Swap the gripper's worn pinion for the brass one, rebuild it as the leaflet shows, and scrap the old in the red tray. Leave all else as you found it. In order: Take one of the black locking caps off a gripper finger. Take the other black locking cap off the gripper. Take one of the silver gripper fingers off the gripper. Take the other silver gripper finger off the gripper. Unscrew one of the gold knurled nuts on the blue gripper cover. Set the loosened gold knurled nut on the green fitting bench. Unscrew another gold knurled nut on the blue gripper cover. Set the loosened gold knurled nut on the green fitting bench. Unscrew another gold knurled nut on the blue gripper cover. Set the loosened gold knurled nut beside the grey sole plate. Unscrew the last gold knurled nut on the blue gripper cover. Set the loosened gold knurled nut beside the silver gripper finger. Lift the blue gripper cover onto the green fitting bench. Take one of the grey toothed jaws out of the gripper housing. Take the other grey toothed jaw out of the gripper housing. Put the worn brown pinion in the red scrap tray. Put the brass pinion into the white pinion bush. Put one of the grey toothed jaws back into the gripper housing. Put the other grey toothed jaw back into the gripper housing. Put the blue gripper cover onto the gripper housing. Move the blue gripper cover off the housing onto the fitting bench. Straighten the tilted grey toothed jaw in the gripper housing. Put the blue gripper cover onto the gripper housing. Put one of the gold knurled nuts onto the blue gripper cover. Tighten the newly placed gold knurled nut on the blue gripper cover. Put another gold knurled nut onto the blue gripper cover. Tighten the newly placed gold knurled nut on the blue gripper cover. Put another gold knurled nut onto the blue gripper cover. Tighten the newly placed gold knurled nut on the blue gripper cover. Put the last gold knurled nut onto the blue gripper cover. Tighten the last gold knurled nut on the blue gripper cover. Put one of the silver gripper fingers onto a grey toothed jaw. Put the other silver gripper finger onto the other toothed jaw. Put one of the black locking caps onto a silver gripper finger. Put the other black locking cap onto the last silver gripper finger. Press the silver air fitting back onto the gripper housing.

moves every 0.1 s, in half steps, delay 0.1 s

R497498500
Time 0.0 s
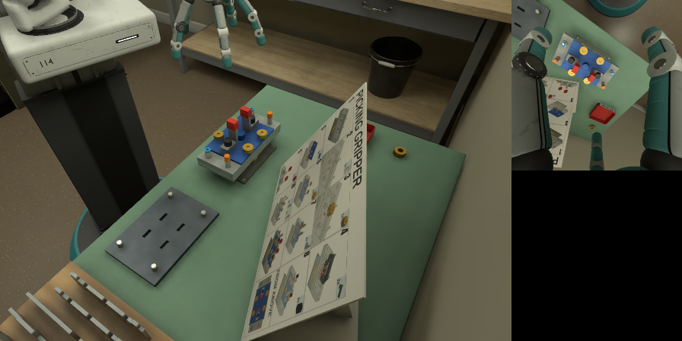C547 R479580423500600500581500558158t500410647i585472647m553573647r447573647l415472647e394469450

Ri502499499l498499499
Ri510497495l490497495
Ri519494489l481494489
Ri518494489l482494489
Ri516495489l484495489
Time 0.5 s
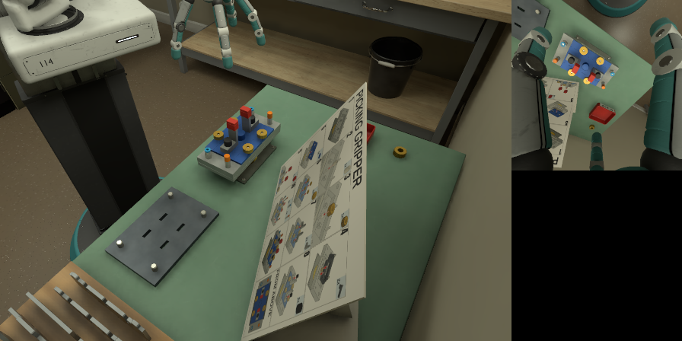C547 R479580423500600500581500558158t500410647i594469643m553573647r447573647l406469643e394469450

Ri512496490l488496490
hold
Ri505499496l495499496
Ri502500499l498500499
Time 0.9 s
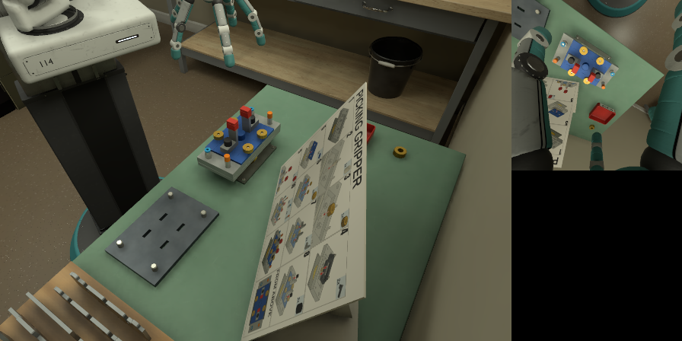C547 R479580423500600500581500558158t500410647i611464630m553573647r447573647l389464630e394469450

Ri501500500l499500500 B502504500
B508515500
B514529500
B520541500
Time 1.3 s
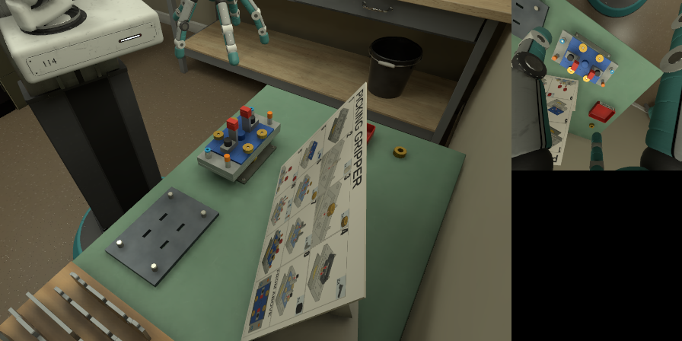C547 R481579424500600500581500558158t500410647i613464629m553573647r447573647l387464629e397469451

B523547500
B523546500
B519539499
B514529499
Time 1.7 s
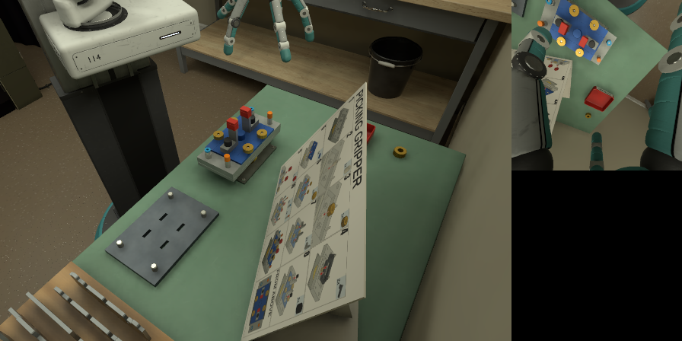C547 R507580428499600500581501558158t500410647i613464629m553573647r447573647l387464629e418469454

B507515500
hold
hold
hold
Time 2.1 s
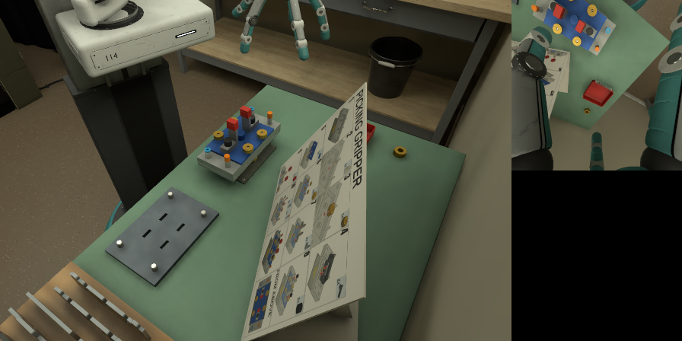C547 R512580428500600500582500558158t500410647i613464629m553573647r447573647l387464629e426469456

hold
hold
hold
hold
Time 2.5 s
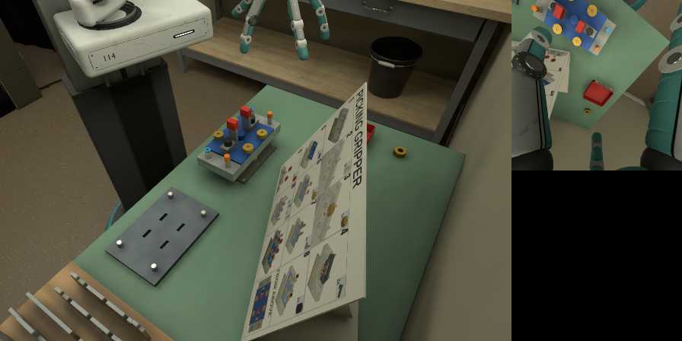C547 R512580428500600500582500558158t500410647i613464629m553573647r447573647l387464629e427469455

R493498499500502500500
R477500495500508500500t500504500m498497500r502497500
R456508489500518500500t500507500m496494500r504494500
R430528481500530500500t500510500m494492500r506492500
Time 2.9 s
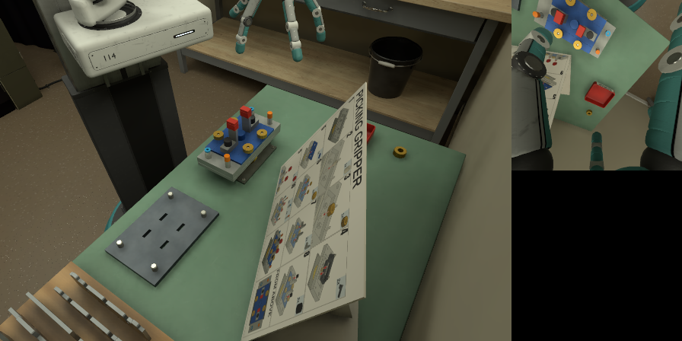C547 R509580427500600500584500554158t500412647i613464629m552571647r448571647l387464629e425469456

R414552477500536500500t500511500m494491500r506491500
R427570481499532499500t500509500m494491500r506491500
R452576487500522500500t500507500m494491500r506491500
R470560491500512500500t500505500m493491500r507491500
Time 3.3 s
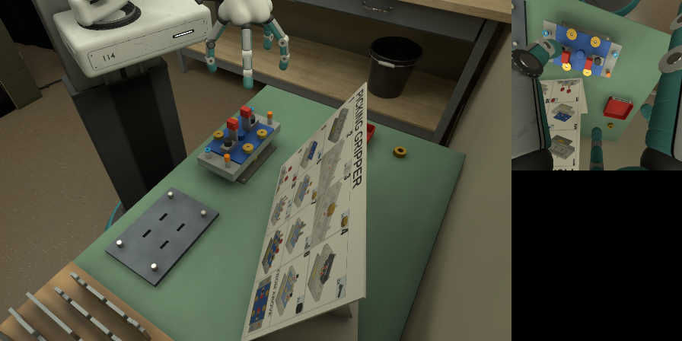C547 R494593423500600500595500532133t500425647i613464629m544560647r456560647l387464629e420468457

R481538493500508500500t500505500m493491500r507491500
R489516498t500506500m493491500r507491500
R494504500t500507500m493491500r507491500
Rt500508500m493491500r507491500
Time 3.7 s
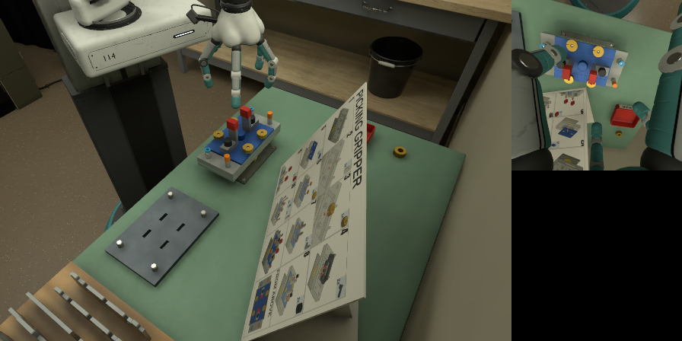C547 R491601422500600500596500527111t500432647i613464629m536550647r464550647l387464629e424468454

Rt500508500m493491500r507491500
Rt500509500m493491500r507490500
Rt500509500m493490500r507490500
R496498499t500509500m493490500r507490500
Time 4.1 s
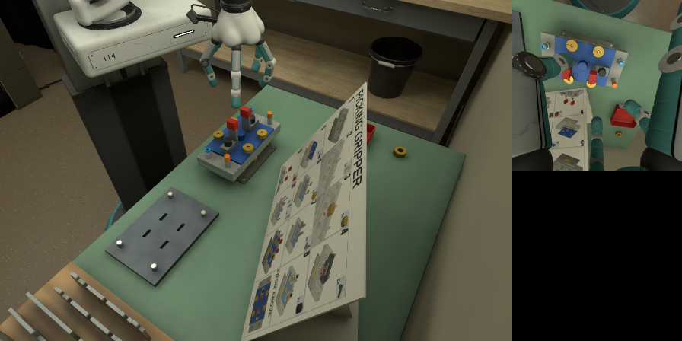C547 R491601422500600500596500527090t500440647i613464629m529541647r471541647l387464629e424468454

Rt500509500m493490500r507490500
Rt500510500m493490500r507490500
R497498500t500511500m493490500r507490500
Rt500511499m493490499r507490499
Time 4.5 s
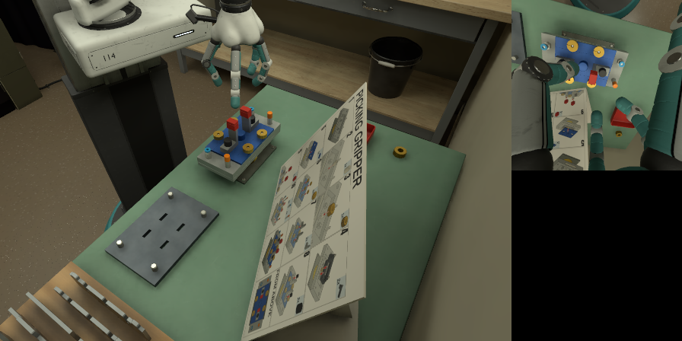C547 R490601422500600500596500527061t500453647i613464629m520528647r480528647l387464629e424468455

Rt500511499m496495499r504495499
Rt500511500m496495500r504495500
Rt500512500m498497500r502497500
Rt500511500m498497500
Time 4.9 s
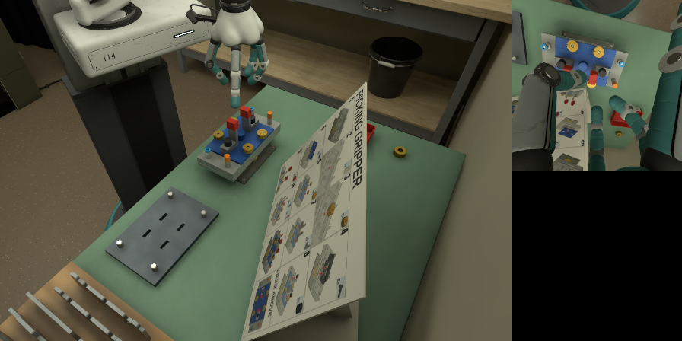C547 R490601422500600500596500528039t500467647i613464629m515521647r485520647l387464629e423468455

Rt500503499m498496499r503496499
Rt500501500m500499500r500499500
R500498500500510500500t500502500
R503498503500524500500t500507498i499500500m497496498r503496498l501500501
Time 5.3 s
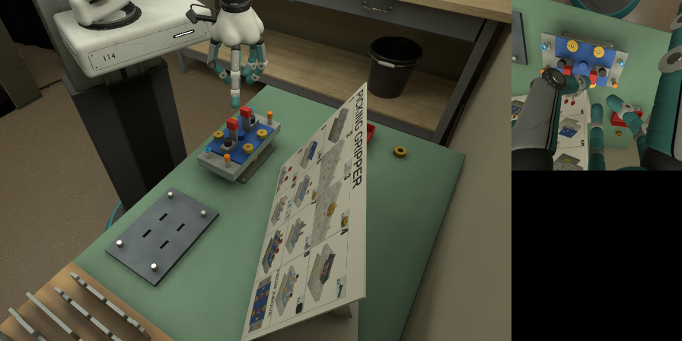C547 R490601422500600500596500526031t500473646i613464629m513517646r487517646l387464629e423468455

R509500505500546500500t500500501i500499500m500501500r500501500l500499500
R514500508500568500500t500501500i500500499m500501500
R506498503500526500500t500500501l500500499
R489498495500458500500
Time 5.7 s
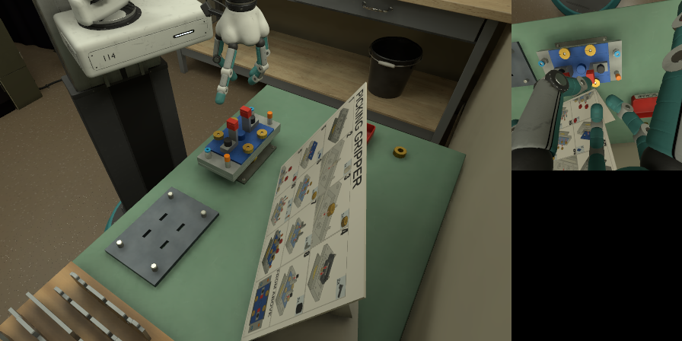C547 R493601423500600500600500491028t500476646i612463629m513517646r487517646l388463630e425469454

R486500495499464499500l499500499
R499502501499518499500i500500501
R513512507500562500500l498499498
R522524509500584500500i500500501l496499496
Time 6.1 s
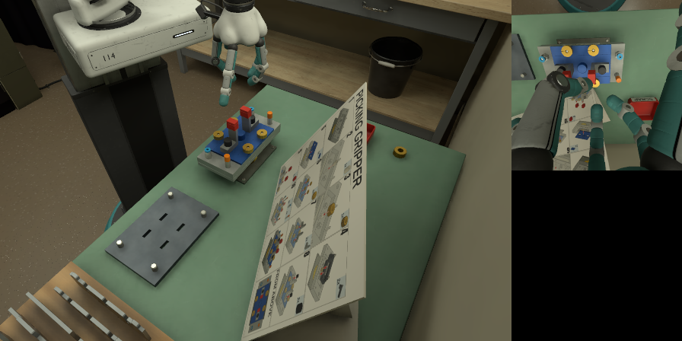C547 R492601423500600499600500496028t500478646i613463629m513518646r487518646l390464632e424469454

R519542509501578499500
R511556505501560499500
R504552501500536500500
R501536501500514500500
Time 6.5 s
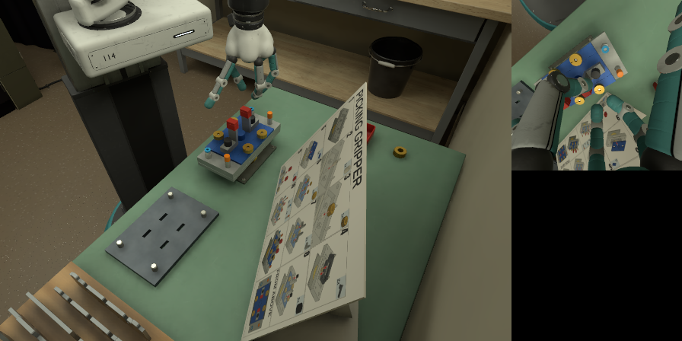C547 R496612425499600500584500446028t500478646i612464630m513518646r487518646l389464631e434471451

R499518501
R496506502
hold
R497498500
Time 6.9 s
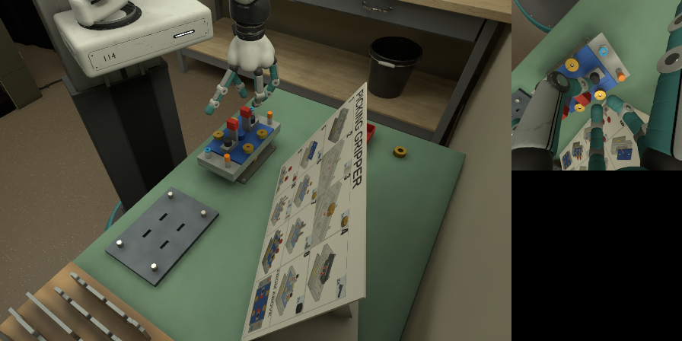C547 R497616425499600500582500443028t500478646i612464630m513518646r487518646l389464631e439472449

hold
R497508500
R497522500
R497534497
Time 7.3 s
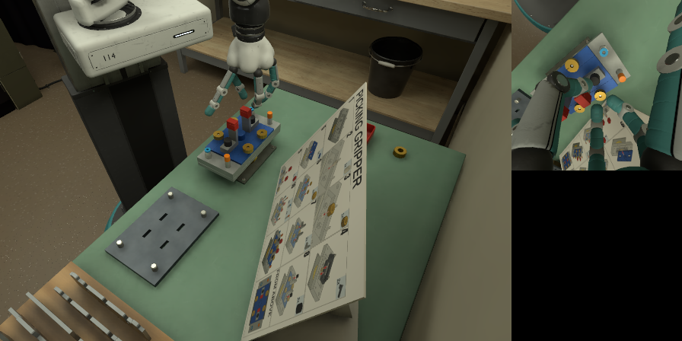C547 R496617425499600500583500444028t500478646i612464630m513518646r487518646l389464631e440472448

R497538497499502499500
R497518500
R499488501
R497492500
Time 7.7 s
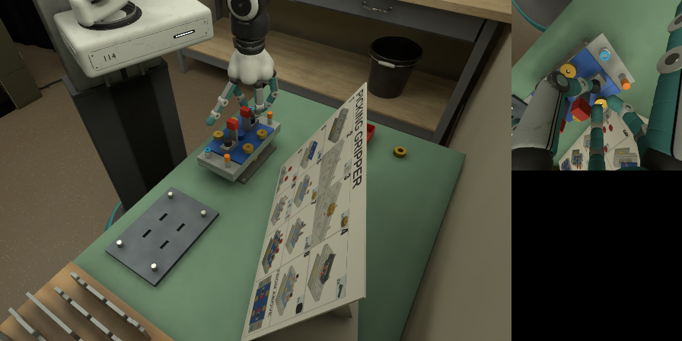C547 R497623425500600499582500443028t500478646i612464630m513518646r487518646l389464631e445475446

R496518499
R496534496
R496530496
R496522496
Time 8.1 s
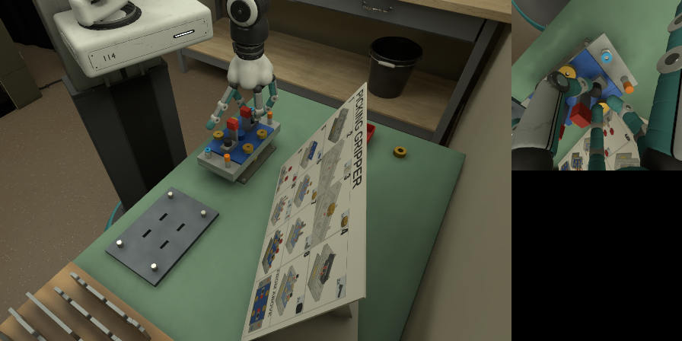C547 R496627424500600499582500443028t500478646i612464630m513518646r487518646l389464631e448476445

R494516497l498499498
R496510499t500504500m498497500r502497500
Rr502496500
Rt500505500m498496500r503496500
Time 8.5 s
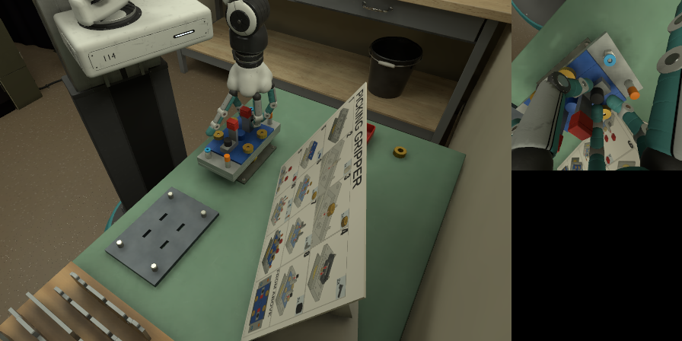C547 R496630424500600499582500443026t500479646i612464630m512517646r488517647l389464631e451478443

Rt500505500m497496500r503496500
Rt500505500m497496500r503496500
Rt500503500m497496500r503496500
Rt500499500m500500499r503495500
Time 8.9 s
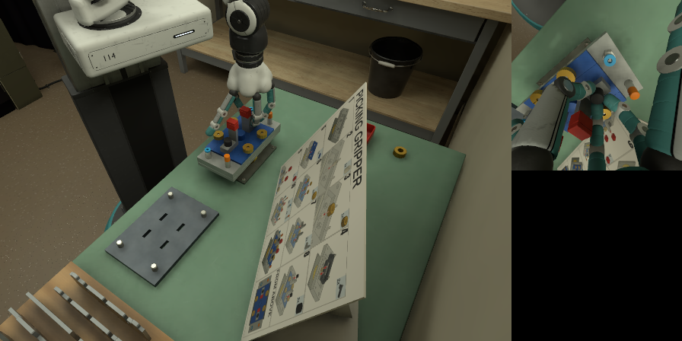C547 R496630424500600499582500443017t500484647i612464630m510514647r491513647l389464631e451478443

Rt500506497m497495497r503496497
Rt500515492i498500502m493490493r507491493l501501501
Rt500521487i495501504m490486490r509487489l505502504
Rt500516491i492502507m492489493r507489492l507502506
Rl507502505
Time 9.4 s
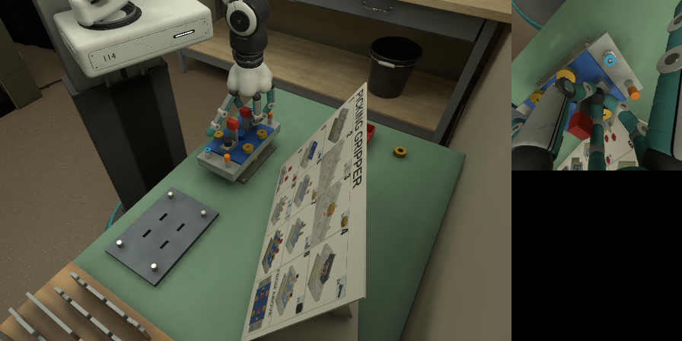C547 R496630424500600499582500443014t500485647i611464631m509513646r492512647l390464632e451478443

Ri494502505l504501503
Ri495502504l503501502
Rr507490493l505502503
R499494501
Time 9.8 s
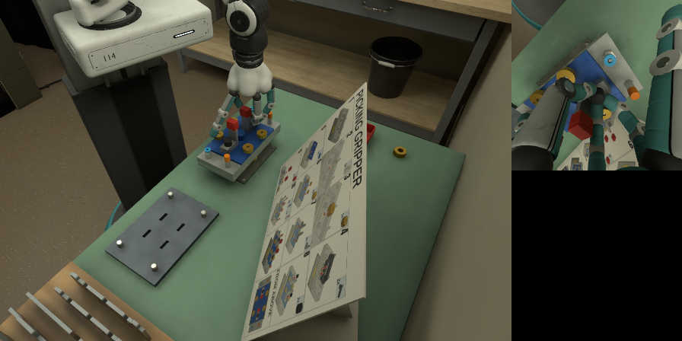C547 R496630424500600499582500443013t500486646i603466638m509513646r492512646l398467639e451478443

R499488501
R497484500i499501501l505501503
R497482500t500516490m492487492r508488492l505501503
R499484501t500514491m492488492r507490493
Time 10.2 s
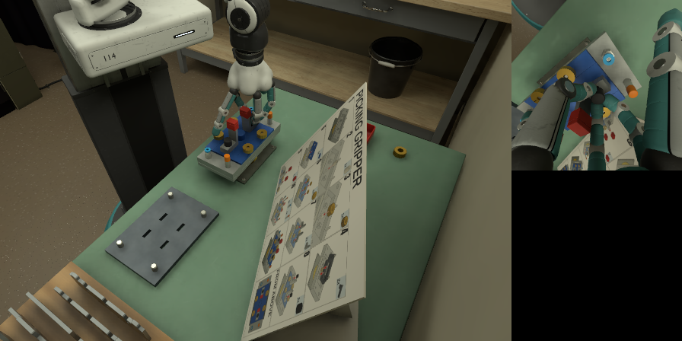C547 R496629424500600499582500443013t500486646i601467639m509513646r492511646l403469641e450477444

R502486504l502501501
R502470507
R500450506
R499448504t500514492l501500500
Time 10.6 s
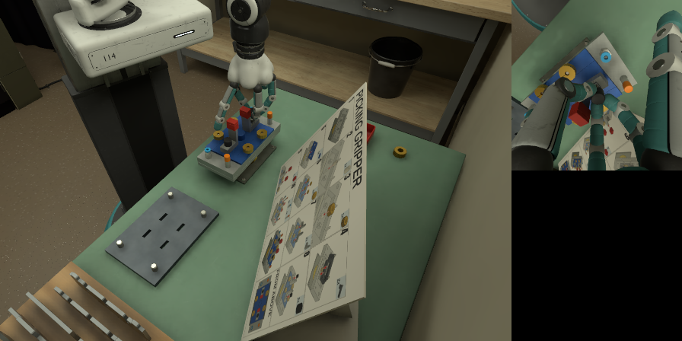C547 R497624425500600499582500443013t500486646i600468640m509513646r492511646l408470644e446475446

R499462504t500515491
R499478501t500514492l502501501
Rl502501501
R499498499
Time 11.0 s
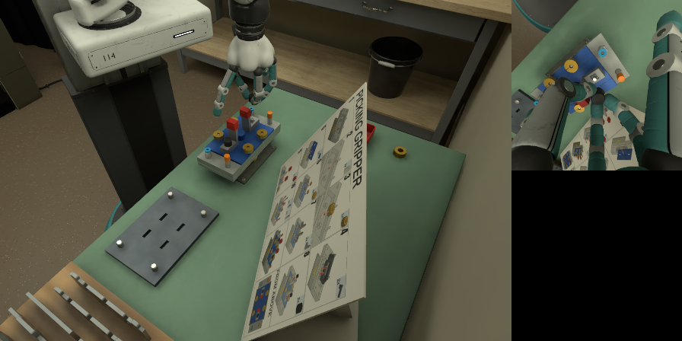C547 R497616425500600499582499443013t500486646i600468640m509513646r492511646l409470644e439472449

Rr507491494
R499498501
R506496511
R518496525503500500500
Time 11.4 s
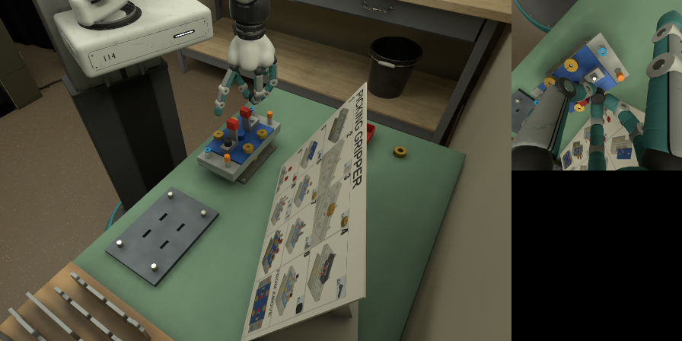C547 R497616425500600499582500443013t500486646i600468640m509513646r492511646l410471645e439472449

R528494537
R535492544
R513496518
R478502477
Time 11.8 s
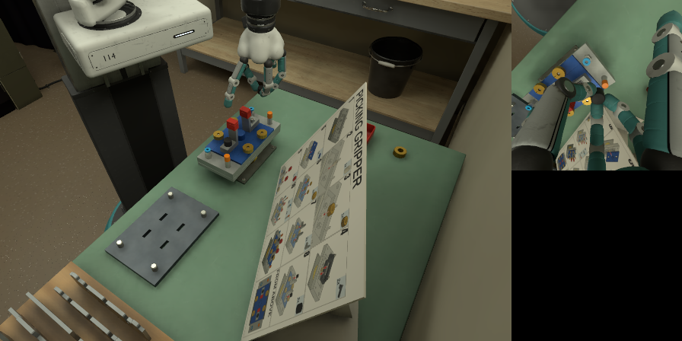C547 R502615432500600500582500443013t500486646i600468640m509513646r492511646l410471645e442473451

R494500495
R541492552501500499500
R573498588
R576514594503500500500m493487492
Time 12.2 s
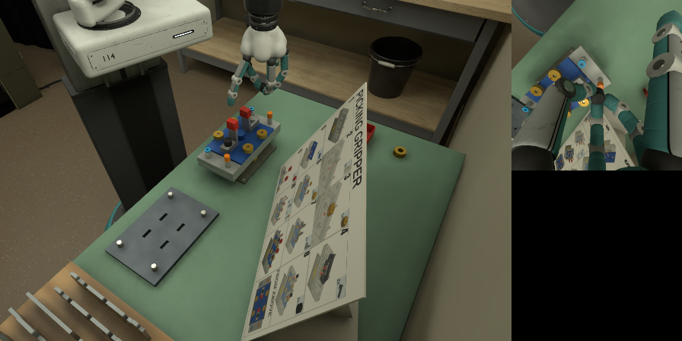C547 R504615433500600501582500443013t500486646i600468640m509513646r492511646l410471645e443473452

R565546580t500517490m491485490r509489492
R550580561t500519488m490484489r510488491
R543598554504500498500t500520487m489483488r510487490
R540602551
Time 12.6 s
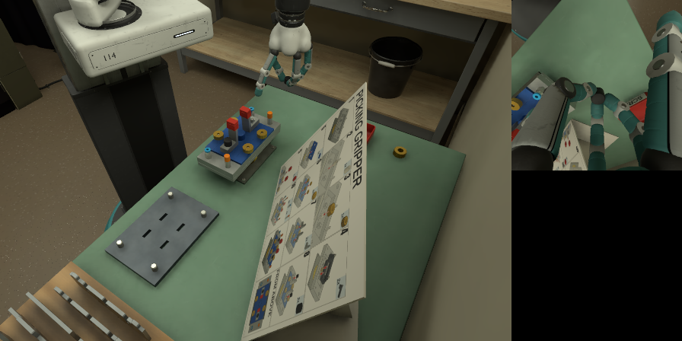C547 R519622452500600501582501443013t500486646i600468640m510512646r493511646l410471645e459480456

R518550525
R487476488
R466426463t501519488m489484488r508488491
R459414459t501514492i499500500m491487492r506491495l501500500
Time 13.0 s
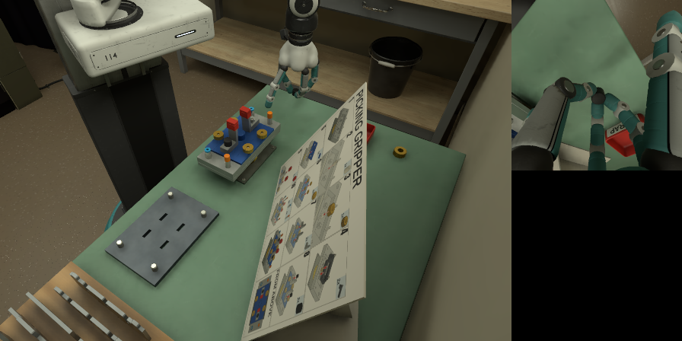C547 R525634459500600503582502443012t500486646i600468640m510512646r493511645l410471645e468486458

R484466485t501517490m490486490r507490493
R518544522t501519488m489484489r508488492
R537590543t501519488i497501502m489483488r509487491
R535592541t501518488i495501503m489484488r509488491
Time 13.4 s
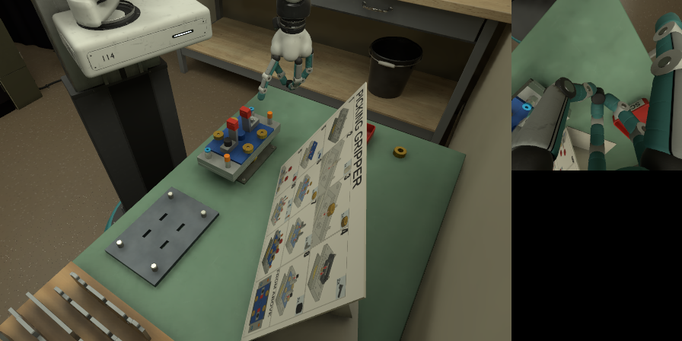C547 R522629456501600503582502443013t500486646i598468641m510513646r493511646l412471645e463483457

R524576530t501520487m488483487r509487490
R512560519i498501501r509487491
R505542510501500499500t501520487i499500501m489483488
R502526504t501518489i499500500m490484489r508489492
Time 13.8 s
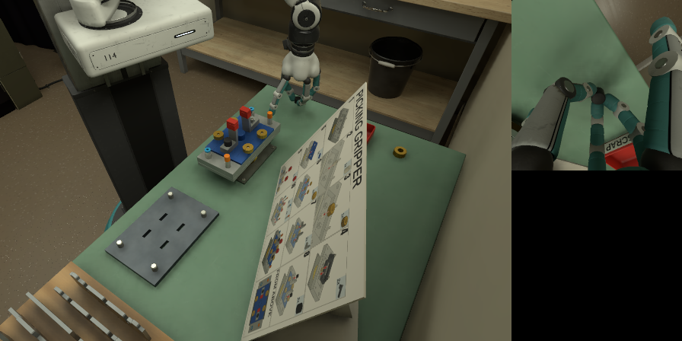C547 R528646463500600503582502443012t500486646i594469643m509513646r493511645l412471645e478495460

R499514501t500508496i499500500m495493496r504495497
Rt500499500i499500500m501500500r499500500
Ri501500499
Ri501500500m501501500r500501500
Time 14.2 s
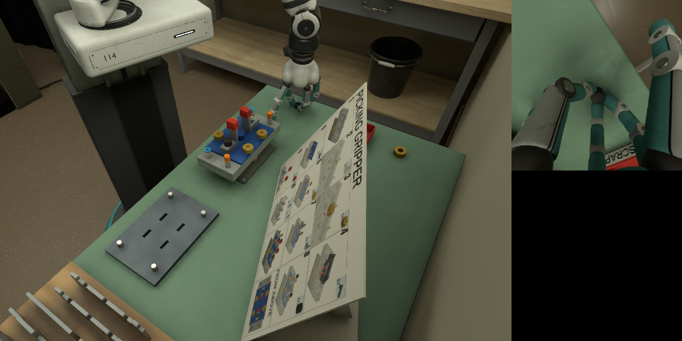C547 R529650464500600504582502443014t500485647i593470644m509513646r493512646l412471645e480498460

Rt500500499r500501499
Rt500499499m501502499r499502499
Rt500495499i503499498m503504499r496505499l496499498
Rt500493500i510497493m503505500r495505501l486495492
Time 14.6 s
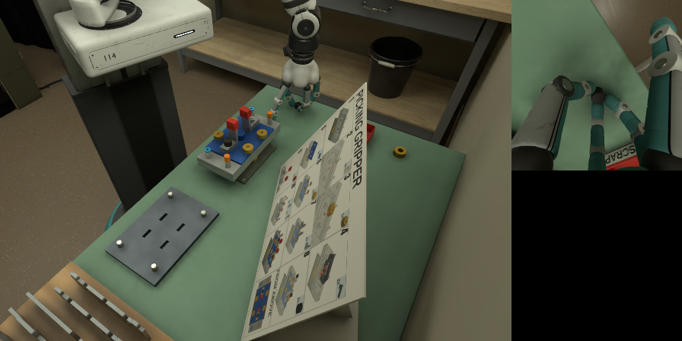C547 R529650464500600504582502443017t500483646i594469643m511515647r492513645l412471645e480498460

Rt500495500i511497493m502503500l484495491
Rt500498501i511496492m501501501l487496492
R497498500i510497492l489497492
Ri505498495l491497493
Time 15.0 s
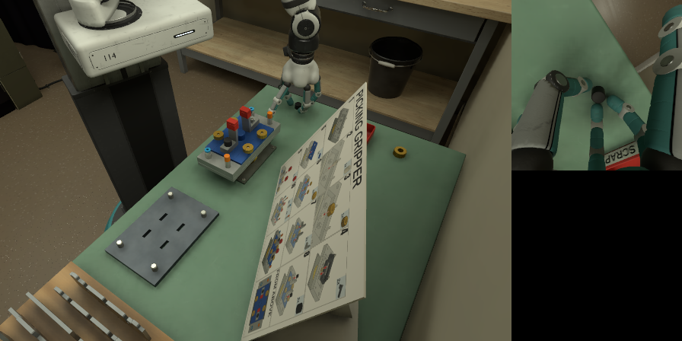C547 R529650464500600504582502443029t500477646i605466636m513518646r487518646l397466637e480498460

Rl493498494
Ri504499496
Ri507498494l498499498
R497488500
